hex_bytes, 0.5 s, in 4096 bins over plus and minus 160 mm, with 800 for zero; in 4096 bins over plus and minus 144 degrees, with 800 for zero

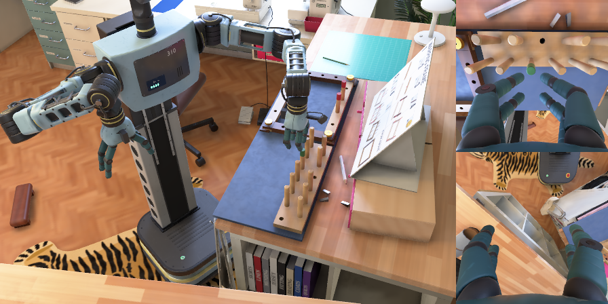R -349 832 882, 0 100 0, 79 0 62, 112, tips 19 -66 131, 19 66 131, -19 66 131, -19 -66 131. L 131 987 1070, 0 100 0, -39 0 -92, 23, tips 19 20 131, 19 -20 131, -19 -20 131, -19 21 131. Base. Camera 2049, -6 69 73, 100 9 0

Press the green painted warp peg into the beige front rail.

80080080080080080000080080080080080080080080080080080080081B7EB9558017FF7F9C9F800800800800800800800800800800800800800800800
